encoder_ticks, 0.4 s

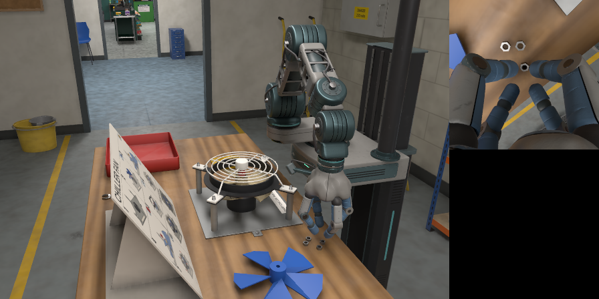R joints 0 -81 33 94 0 52 -96, 285 422 50, 0 0 -100, -100 4 0, 27, tips 0 -23 158, 23 0 158, 0 23 157, -22 0 157. Torso joints 597. Base. Camera 723 1159 597, -23 -90 -38, -97 25 -1
2043,1121,2427,3119,2045,2644,960,27,0,-23,158,23,0,158,0,23,157,-22,0,157,597,0,0,2048

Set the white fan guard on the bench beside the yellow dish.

2072,1131,2297,3139,2049,2754,1161,50,0,-35,158,35,0,157,0,34,157,-34,0,157,597,0,0,2048
